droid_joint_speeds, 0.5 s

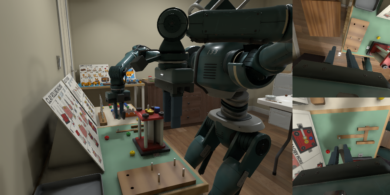R joints 102 25 -115 87 -77 72 137, 506 -117 92, 0 0 -100, -98 -18 0, 16. L joints 125 63 -119 96 -75 92 28, 454 370 227, 0 0 -100, -2 -100 0, 33. Torso joints 364. Base. Camera 633 746 372, -29 -93 -22, -95 30 -1

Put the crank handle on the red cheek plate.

[0.08, -0.09, 0.18, 0.09, 0.08, 0.16, -1.16, 1.00, 0.00, 0.00, 0.00, 0.00, 0.00, 0.00, 0.00, 0.70, 0.000, 0.000, 0.000, 0.000]
